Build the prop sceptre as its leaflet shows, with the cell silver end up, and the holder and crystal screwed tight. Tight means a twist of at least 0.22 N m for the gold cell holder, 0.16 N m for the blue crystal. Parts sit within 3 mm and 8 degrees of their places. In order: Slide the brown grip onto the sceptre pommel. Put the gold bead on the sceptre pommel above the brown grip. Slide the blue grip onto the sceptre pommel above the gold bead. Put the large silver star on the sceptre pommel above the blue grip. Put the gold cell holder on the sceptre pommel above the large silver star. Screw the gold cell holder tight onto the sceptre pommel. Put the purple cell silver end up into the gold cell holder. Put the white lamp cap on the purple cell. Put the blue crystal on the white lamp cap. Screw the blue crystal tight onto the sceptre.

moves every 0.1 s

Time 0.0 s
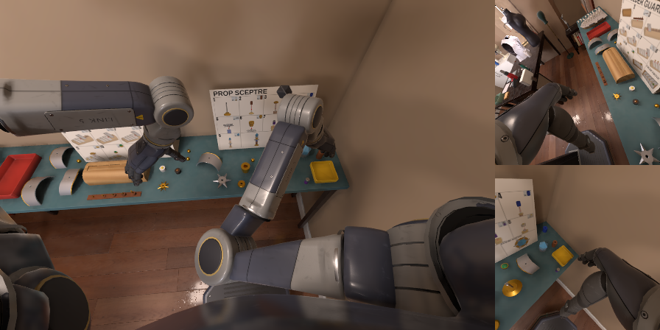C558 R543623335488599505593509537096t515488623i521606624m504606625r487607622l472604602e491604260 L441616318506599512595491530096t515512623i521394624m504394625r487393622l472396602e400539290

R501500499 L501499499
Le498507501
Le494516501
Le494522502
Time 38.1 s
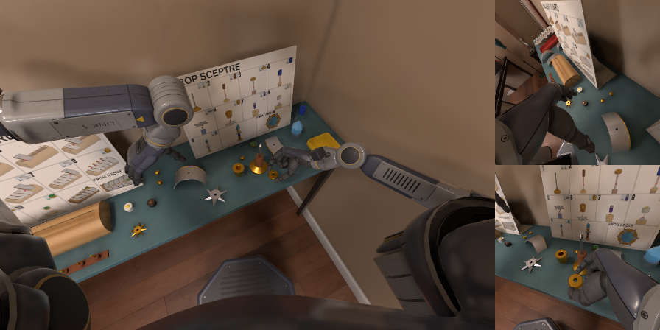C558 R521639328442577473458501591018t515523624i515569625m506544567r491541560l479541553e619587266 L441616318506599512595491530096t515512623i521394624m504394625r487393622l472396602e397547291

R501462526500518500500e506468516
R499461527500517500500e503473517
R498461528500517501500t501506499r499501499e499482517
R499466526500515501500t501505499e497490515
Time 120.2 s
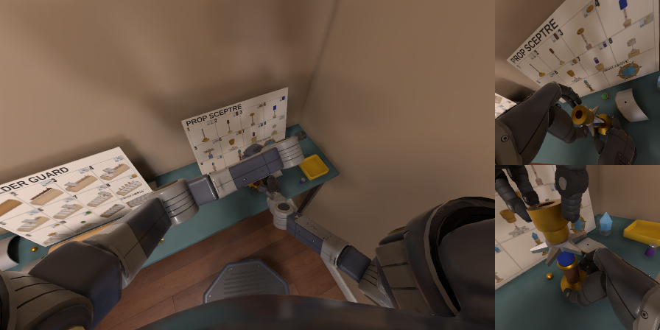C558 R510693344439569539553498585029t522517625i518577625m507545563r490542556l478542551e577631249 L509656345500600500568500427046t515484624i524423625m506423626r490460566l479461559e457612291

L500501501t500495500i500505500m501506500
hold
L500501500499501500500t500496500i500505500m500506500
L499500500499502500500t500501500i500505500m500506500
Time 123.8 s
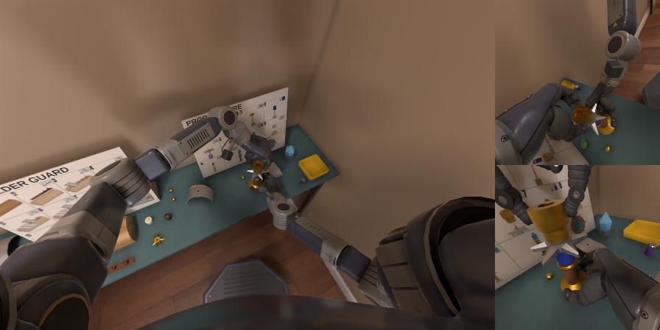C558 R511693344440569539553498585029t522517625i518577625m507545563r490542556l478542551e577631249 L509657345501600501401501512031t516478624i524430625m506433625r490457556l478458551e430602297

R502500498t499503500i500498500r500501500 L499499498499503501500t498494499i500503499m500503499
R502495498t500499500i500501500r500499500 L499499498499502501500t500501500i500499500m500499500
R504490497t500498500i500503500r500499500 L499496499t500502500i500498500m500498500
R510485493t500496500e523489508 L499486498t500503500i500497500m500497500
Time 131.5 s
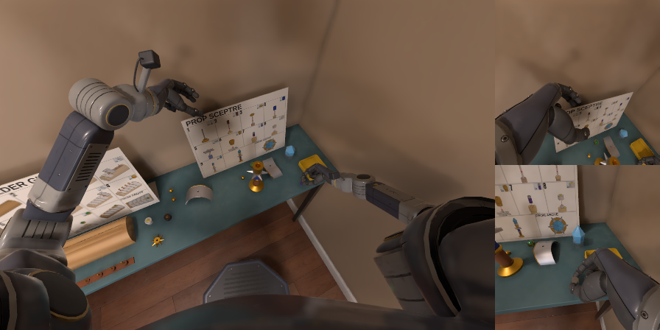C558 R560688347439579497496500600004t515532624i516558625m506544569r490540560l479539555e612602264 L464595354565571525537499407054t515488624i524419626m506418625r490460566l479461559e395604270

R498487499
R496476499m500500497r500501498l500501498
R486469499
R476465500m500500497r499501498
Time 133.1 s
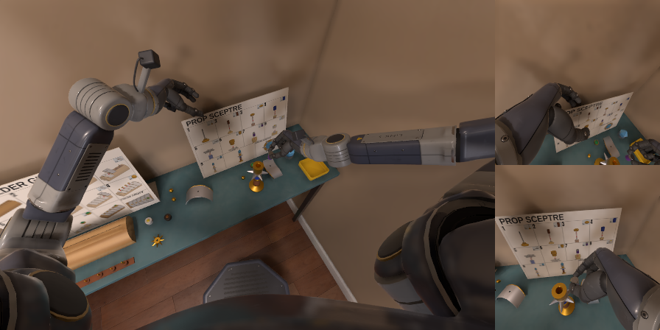C558 R520641348439579496494500600004t515532624i516558625m506545563r489542556l478541551e610557294 L464595354565571525537499407054t515488624i524419626m506418625r490460566l479461559e396604269

hold
hold
hold
hold
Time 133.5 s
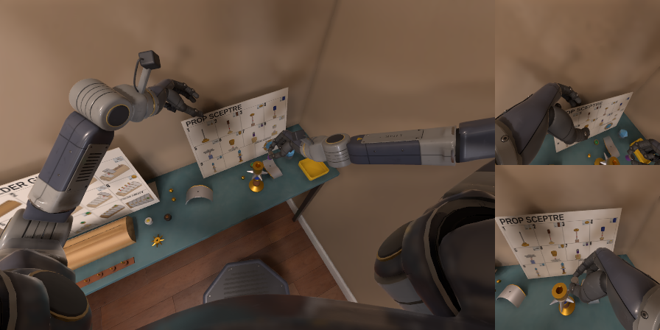C558 R520641348439579496494500600004t515532624i516558625m506545563r489542556l478541551e610557294 L464595354565571525537499407054t515488624i524419626m506418625r490460566l479461559e395604269

R488502495
R478505491
R475508490
R479509491
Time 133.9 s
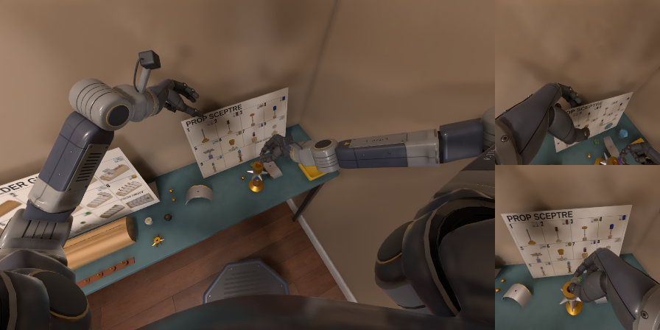C558 R512644344439579496494500600004t515532624i516558625m506545563r489542556l478541551e607561298 L464595354565571525537499407054t515488624i524419626m506418625r490460566l479461559e395604269

R487509494
R496508497
R500508498
R501508498
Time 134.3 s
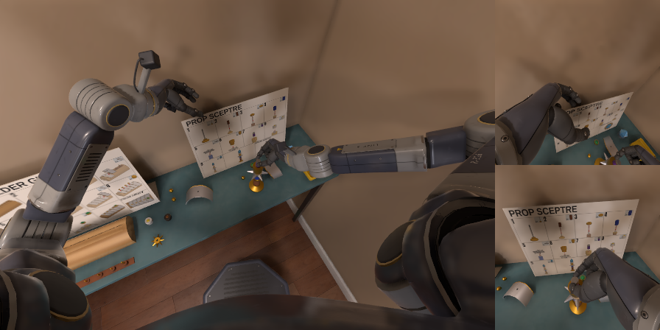C558 R510648344439579496494500600004t515532624i516558625m506545563r489542556l478541551e606567299 L464595354565571525537499407054t515488624i524419626m506418625r490460566l479461559e395604269

R501505499
R500501499
Rt502511497r500501500
hold
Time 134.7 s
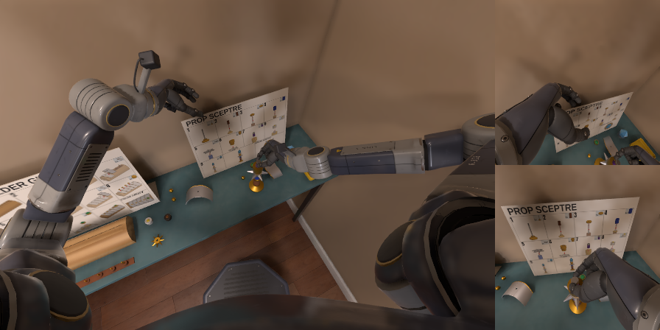C558 R510649344439579496494500600004t515532624i516558625m506545563r490543556l478541551e606568299 L464595354565571525537499407054t515488624i524419626m506418625r490460566l479461559e395604269

R500500499
R500503499
R500507499
R500509499
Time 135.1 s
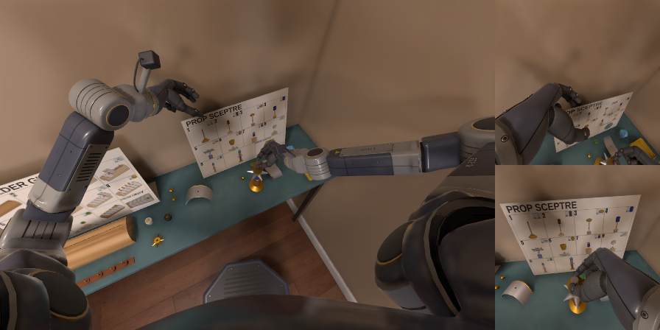C558 R510650344439579496494500600004t516532624i516558625m506545563r490543556l478541551e606570299 L464595354565571525537499407054t515488624i524419626m506418625r490460566l479461559e395604269

R500508499
R500505499
Re498499503
hold
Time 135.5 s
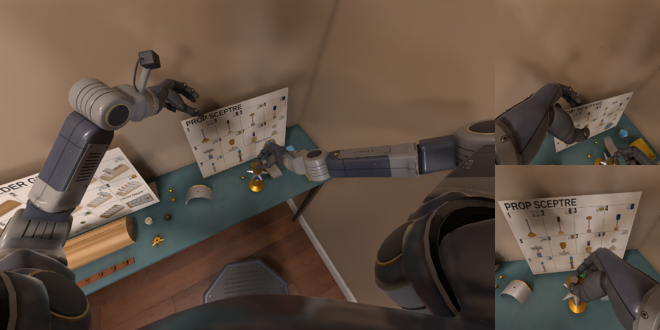C558 R510652344438579496494500600004t516532624i516558625m506545563r490543556l478541551e606572299 L464595354565571525537499407054t515488624i524419626m506418625r490460566l479461559e395604270

R500501499500500499500
hold
hold
hold
Lt500503501i499496501m499505498
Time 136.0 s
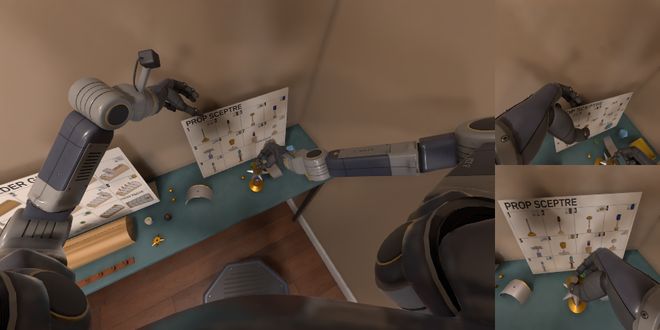C558 R510652344439579496494500600004t516532624i516558625m506545563r490543556l478541551e606571299 L464595354565571525537499407054t515488624i524419626m506418625r490460566l479461559e395604270

Lt500510501i497488501m499518489
Lt500518500i494482500m499531472
Lt500520498i494481497m500531461
Lt500514498i494488497m502518463
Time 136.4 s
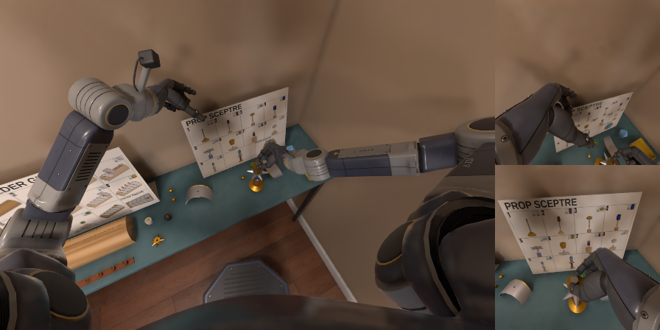C558 R510652344439579496494500600004t516532624i516558625m506545563r490543556l478541551e606571299 L464595354565571525537499407067t515508624i517398625m506454590r490460566l479461559e395604270

hold
hold
Lm500500497
R500499499
hold
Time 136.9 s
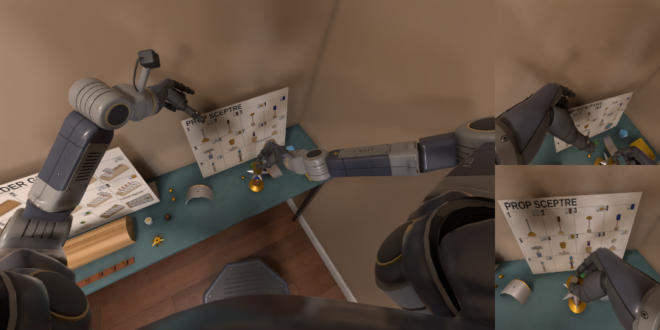C558 R510652344439579496494500600004t516532624i516558625m506545563r490543556l478541551e606571299 L464595354565571525537499407072t515512623i515394624m506456574r490460566l479461559e395604270

hold
hold
R500500499t499509497i501491497 L495508492500495501500t500494501i500502501
R501501499500501500500t500504499i501496499 L488518485499490502500t500485501i500511502
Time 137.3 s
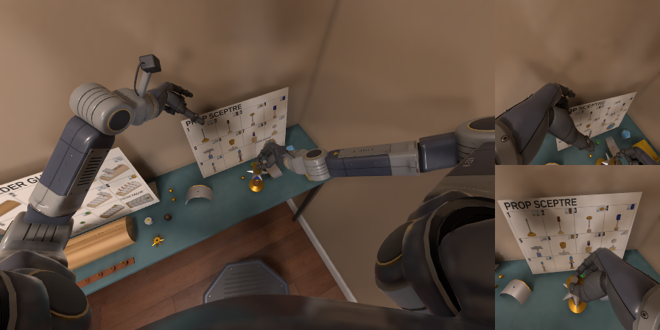C558 R510652344439579496494500600004t516532624i516558625m506545563r490543556l478541551e605571299 L462598352563572528541499409067t515508624i515395624m506456574r490460566l479461559e395605268

Rt500499500i500501500 L483526479498486502500t500485501i500511502
R504499499t500498500i500502500 L481530476498484503500t500488500i500511500
R512492499t500497500i499503500 L480531475498483503500t500488500e511525467
R521485501t500496500i499504500 L480532475498482504500t500486500i500503498e514523466
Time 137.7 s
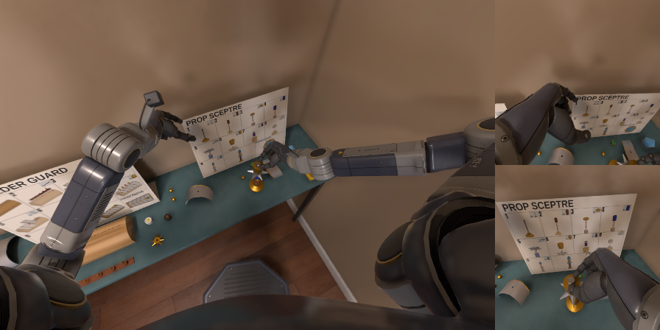C558 R513649344439579497495500600008t516529624i516560625m506545563r490543556l478541551e607569297 L453611343552575541562499422042t515490624i515410626m506456574r490460566l479461559e400616255

R529482504501501501500t499490500i499512500m500498503r500498503l500499502 L480532475497482504500t500493500i500508499e519523465
R534483508500503501500t499483500i499519500m500499504r500497504l501498505 L481532475497482503500t500496500i500512500e522521463
R537490518500509502500i500518500m500499508r500498507l500499504 L480532475497482503500t500498500i500512500e521517463
R537499529500515503500m500499507 L480532476497483503500i500505500e517512465
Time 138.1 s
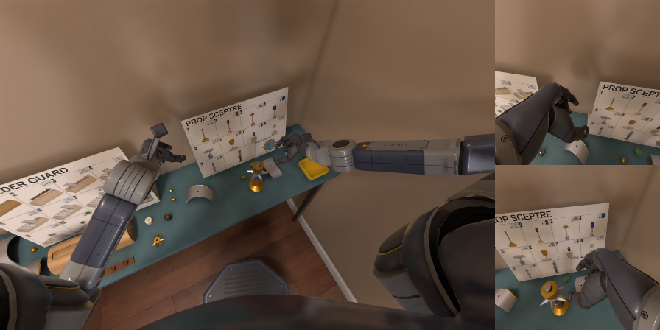C558 R528644351437578503505500600033t515513624i515580625m506543569r490540562l478540556e614562290 L444625333536579550581500442029t515484624i515423625m506456574r490460566l479461559e409626238

R536504533500518504500i500504500m500500506r500500504l500500502 L480533477496483502500t500498500i500504500e508505469
R535504534501518504500 L479533477496482502500i500503500e499498475
R535505534502518503500m500501502r500500502l501500502e504521490 L480533476496482502500t501489498i501513498m500500498r500500498l500500499e487491483
R534505533502518503500m500500501r500500502e501521493 L480533475496483502500t501495499i501505499m500500499r500500499l501500500e475484494
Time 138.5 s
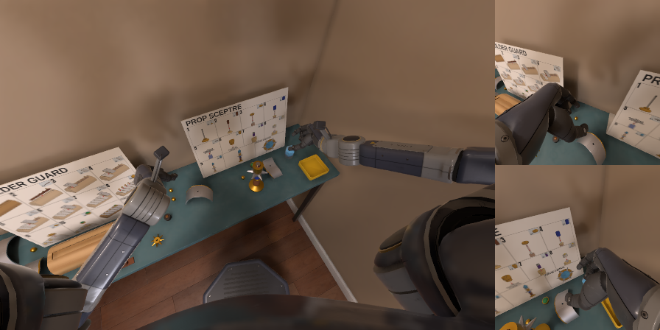C558 R542646365436574519528500596036t515511624i515582625m506544573r490540565l478540557e616569284 L436637325522582553593500462023t515480624i515428625m506456574r490460566l479461559e408625227

R534504531501518503500l500500502e499518496 L479533475495483501500t500501500i500497500m500500501r501500500l500500501e476484499
R532503530501517503500l500500501e497516499 L479532476495483501500r500500501l500500501e482487502
R525503524502514502500e497514501 L479532477496482501500i499496501e490492501
R518502517501510501500l501499501e497513501 L480532477496482500500e492494502
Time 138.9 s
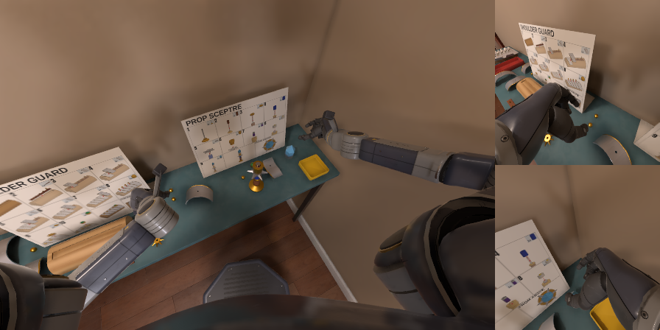C558 R556648380440571536552500586036t515511624i515582625m506543574r490540566l478540559e616575283 L425654313505585552600500491025t515481624i515425625m506456574r490460566l479461560e399619226

R509500508501505500500e498509500 L480532477496482500500e497497499
R503500501 L479532477496482500500
R500499499 L479532476496482500500
L480532477495483499500e505503496
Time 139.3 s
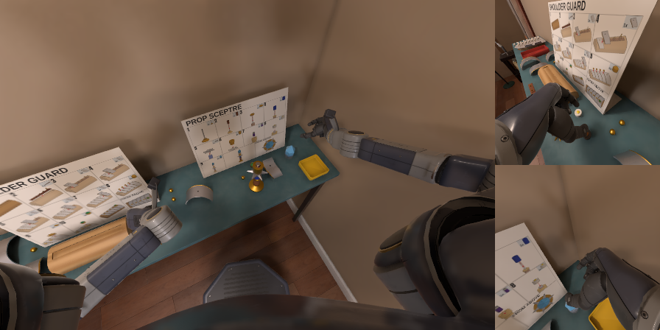C558 R558648381441571538554499584036t515511624i515582625m506543574r490540566l479539560e615578283 L416668303492588547598500518025t515481624i515425625m506456574r490460566l479461560e400619224

L480531478496483499500e500501501
L481529479496484499500e503502499
L484523483497487499500
L489516488498491499500
